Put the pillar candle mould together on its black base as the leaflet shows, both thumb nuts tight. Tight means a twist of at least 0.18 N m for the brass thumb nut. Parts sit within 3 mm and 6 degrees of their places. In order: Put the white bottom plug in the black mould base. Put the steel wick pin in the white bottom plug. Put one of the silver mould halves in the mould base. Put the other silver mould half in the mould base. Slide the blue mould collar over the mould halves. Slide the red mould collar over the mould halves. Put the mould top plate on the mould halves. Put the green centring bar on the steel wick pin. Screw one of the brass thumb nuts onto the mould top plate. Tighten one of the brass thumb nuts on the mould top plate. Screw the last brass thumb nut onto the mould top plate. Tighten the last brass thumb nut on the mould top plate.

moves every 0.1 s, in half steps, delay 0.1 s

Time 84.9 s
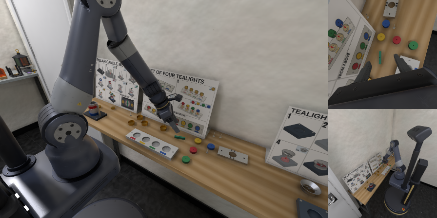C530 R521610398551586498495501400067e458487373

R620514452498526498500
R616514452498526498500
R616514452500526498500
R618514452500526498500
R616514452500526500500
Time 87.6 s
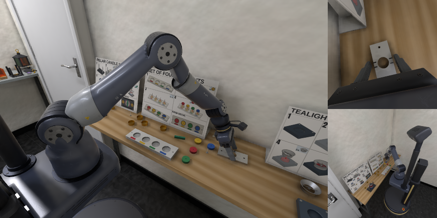C530 R581628373545586475452500412067e497519369

hold
hold
R500498498500500500460
R500498498500500500460
R498498498500500500460
R498498500500500500460
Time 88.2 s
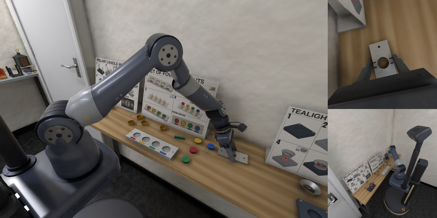C530 R582629373545586475452500412057e498520369

R498498500500500500490
R498498500500500500490
R498498500500500500490
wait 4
R500482498
R500462498
R498434500502500498500
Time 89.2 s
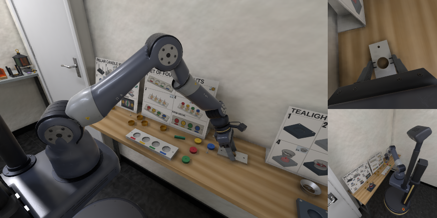C530 R581628373545586475452500412056e498519369

R488420503504504498500
R455424518512518497500
R416442537520534497500
R391460552536540496500
R381472560554540495500
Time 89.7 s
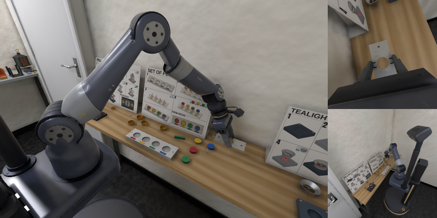C530 R572611377544587477441509420056e487505368

R379478563564540495500
R379478563568540498500
R379478561560546505500
R377476559549552511500
R377478557539558520500
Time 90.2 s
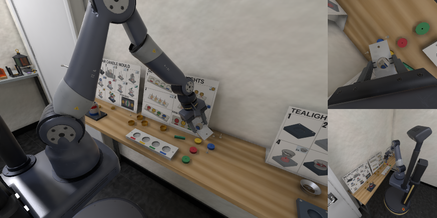C530 R541604393543590510418544463056e465488365

R377480555533562524500
R375482555532564528500
R375482553530564530500
R375482555528566533500
R375482555528566533500
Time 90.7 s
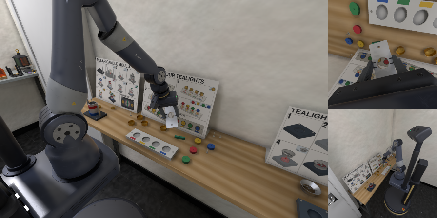C530 R508599408531593518407526527056e446481364

R375484555526566533500
R377486555524564533500
R377486557524564533500
R377486557522562533500
R377486557522562535500
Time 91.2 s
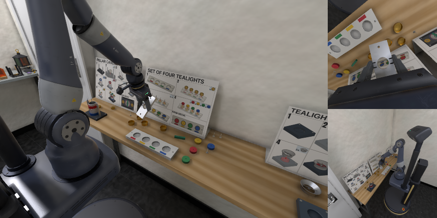C530 R474595424516595526438489578056e433478360

R377488557520560535500
R377488557516556535500
R375488557510552538500
R373490555500548546500
R371490553491542555500
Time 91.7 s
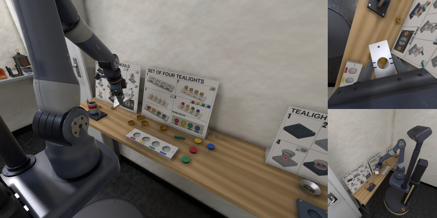C530 R441592439502593536493464593056e427477360

R369490551481536563500
R368488549475532565500
R373488551477532555500
R381492550484534541500
R404512541489530525500
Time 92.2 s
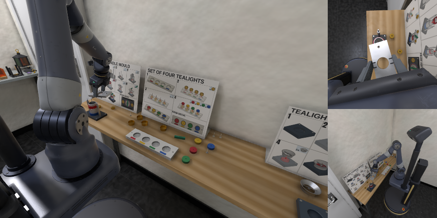C530 R406589453464589526539489591056e425481375

R431532530495526512500
R463546518498516506500
R484550507500508502500
R498540500
R500526498
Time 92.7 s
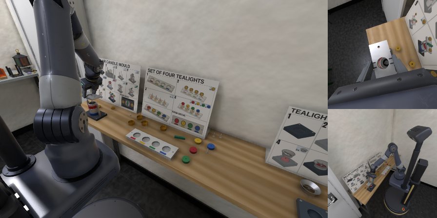C530 R390598460458586529556500583056e420486386

hold
hold
R502498498
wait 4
R504498498
hold
hold
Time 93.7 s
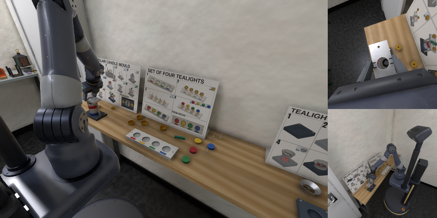C530 R390602460458586529557500582056e420487389

hold
R502500498
R504504500502500498500
R504508500504500498500
R502510500
R502510498
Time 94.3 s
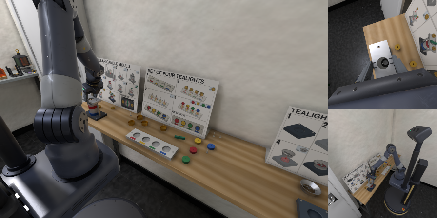C530 R390603461459586531557498582056e420487389

R502512498
R500512500
R500508498
R500510498
R500514500
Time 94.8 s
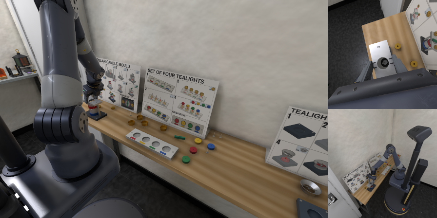C530 R390606460459586531557498582056e419488391

R500508500
hold
R500498498
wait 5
R500498500500500500510
R500498500500500500509
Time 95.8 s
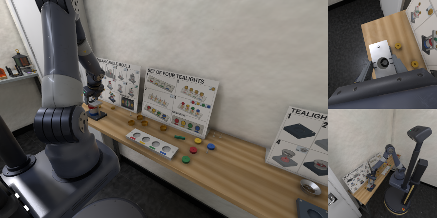C530 R390607460459586531557498582056e419489393

hold
hold
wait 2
R504484496
R510466491500498500500
R527456483502486498500
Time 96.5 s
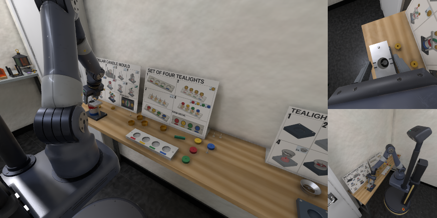C530 R391605460459586531557498582065e419489392

R551454473506470494495
R576466464509452483500
R598480457514438471495
R612488454524434455500
R618490454529434442496
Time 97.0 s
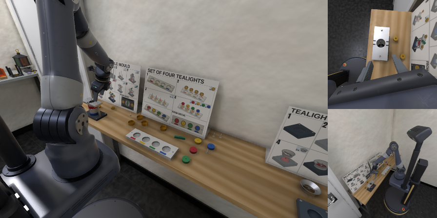C530 R409597452464590523519483597057e426483381

R622488453531432434500
R620490458525428435496
R618494456515422439500
R616500454503416446497
R614506452493412448500
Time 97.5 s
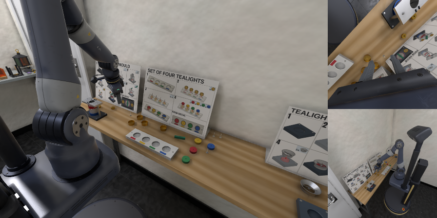C530 R441594440499595532443473577046e428478365

R614512452485410451496
R612518452482410455500
R615526450478410457497
R613532448468412460500
R611536448460414464496
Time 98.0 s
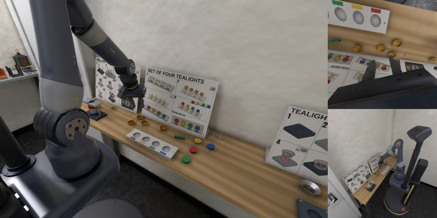C530 R471599426517596524402516508039e434479365

R613544446446418471500
R613550444437424475496
R613550444433428478500
R615550444435430481497
R609548450445434487500
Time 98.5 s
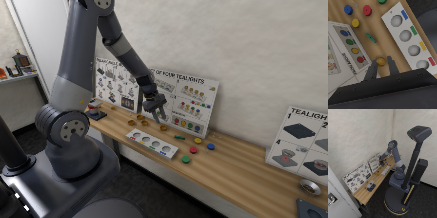C530 R502612411534593490430518431028e450486379

R600548457460436492500
R578542468478446495500
R557536479492458496500
R530528490498474498500
R510522497
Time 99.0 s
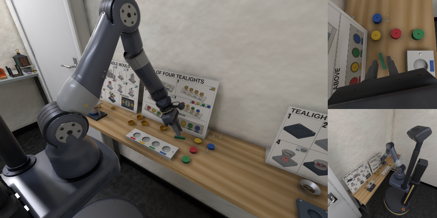C530 R523623402547587486471500404028e466497385

hold
R500504500
hold
hold
hold
hold
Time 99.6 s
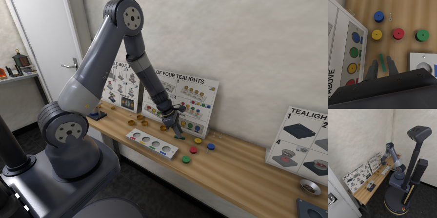C530 R524625402547587487473500404028e469499385

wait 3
R500508502
R502518504500502500500
R502522504
R500518500
R498510498
hold
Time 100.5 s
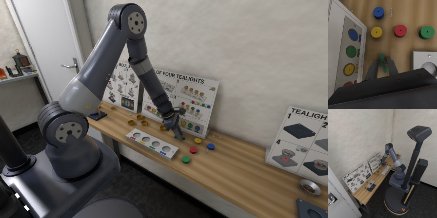C530 R524630403547587486472500404028e471502388

hold
R500500500500500500472
hold
hold
hold
hold
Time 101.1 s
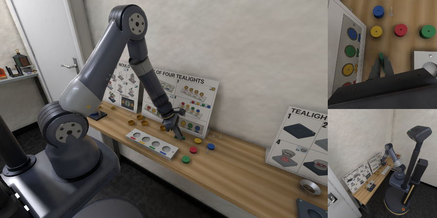C530 R524630403547587486472500404009e471502388

hold
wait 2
R498484498
R500466498
R500444498
R494430500500498500500
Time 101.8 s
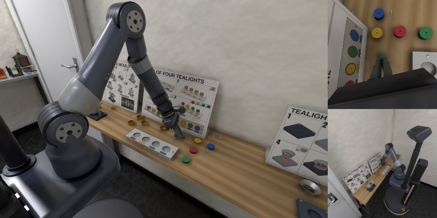C530 R524627403547587486472500404009e469500387

R465428514500490500500
R433438530500482500500
R408454541500474500500
R394472546500472500500
R388480548500470500500
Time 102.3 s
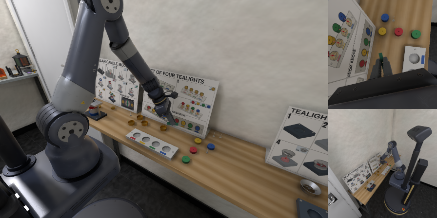C530 R511610409549587492484500401009e453488379

R388482548500468500500
R388482548500468500500
R388482548500470500500
R387482550500470500500
R387482550500468502500
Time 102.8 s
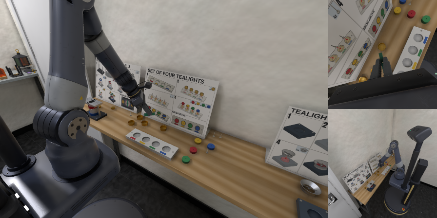C530 R481605422550586506513500401009e436483377

R389482550500468502500
R389480550500468502500
R387482552500468502500
R387482550500468502500
R385482552500468502500
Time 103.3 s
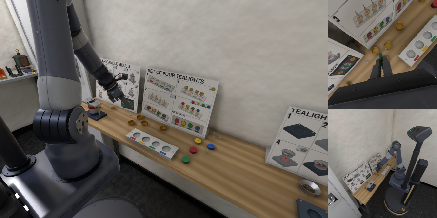C530 R450600436546587520541499409009e424481375

R385482550500470502500
R387482550500468502500
R385482552500468502500
R387482550500468502500
R387482550500468502500
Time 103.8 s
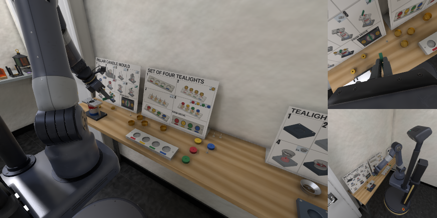C530 R419595449538587532565499424009e414482376

R396486546500472502500
R414494537500476502500
R443512525500484502500
R469528514502490502500
R488530505
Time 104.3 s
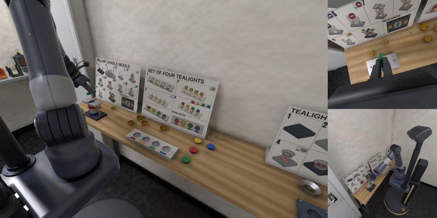C530 R394593460529587539581499442009e406485381

R498522500
R500510498500500500500
hold
hold
hold
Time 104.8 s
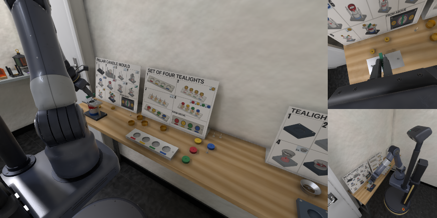C530 R392598461528587540582500443009e403487384

hold
hold
R504500500
hold
hold
R502498498
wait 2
R500502496
R500506494500498500500
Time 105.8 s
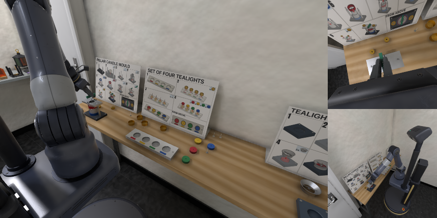C530 R392598461528587540582500443009e404487384

R500508494
R502508496
R502510498
R502510500
R500510500
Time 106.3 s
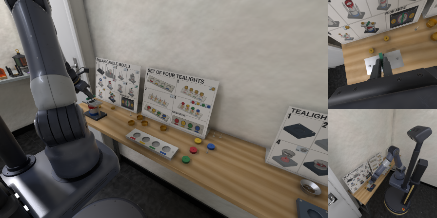C530 R392601460528587541583500444009e403488385

R502508498
R502508498
R502510498
R500510500
R500510498
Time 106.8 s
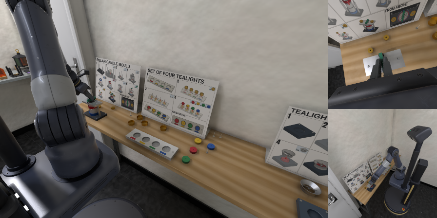C530 R392603460528587541583500444009e402489387

R502510498
R502508498
R502504500
hold
hold
R502500498500500500511
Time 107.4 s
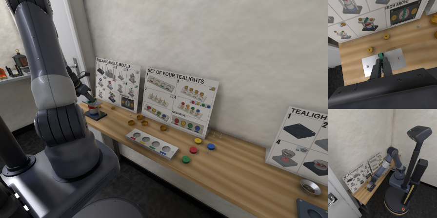C530 R392605460528587541583500444009e401490388

hold
hold
hold
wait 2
R498484496
R496466492500502502500
